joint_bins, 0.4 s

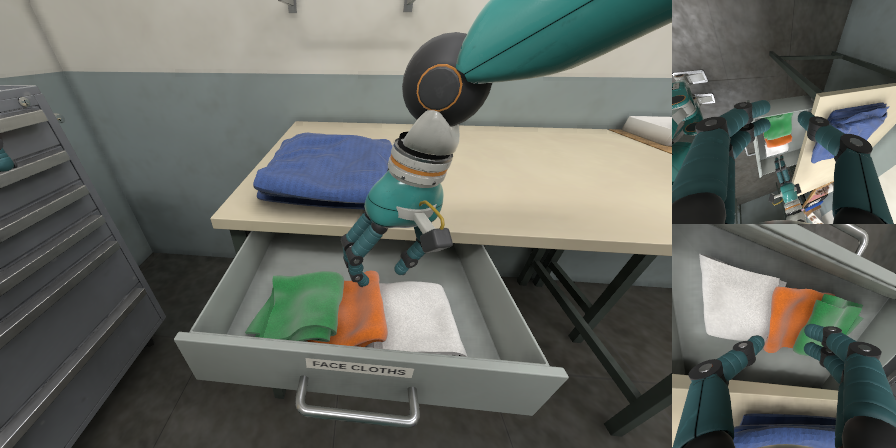R joints 95 31 -108 83 97 -48 -42, 479 -28 797, 6 13 -99, -35 93 10, 44, tips 0 -31 146, 12 30 147, -12 31 147. L joints 109 105 -121 119 -82 40 26, 408 387 950, 34 -21 -91, 94 1 35, 30, tips 0 24 146, 12 -23 147, -12 -23 147. Torso joints 486. Base. Head 6 34. Camera 196 9 1061, 82 8 -56, 10 -100 0

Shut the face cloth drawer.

130 131 128 133 126 128 133 90 128 127 128 128 128 128 128 128 128 128 128 128 128 128 128 128 61 128 128 128 128 128 128 128 128 128 128 128 128 128 128 128
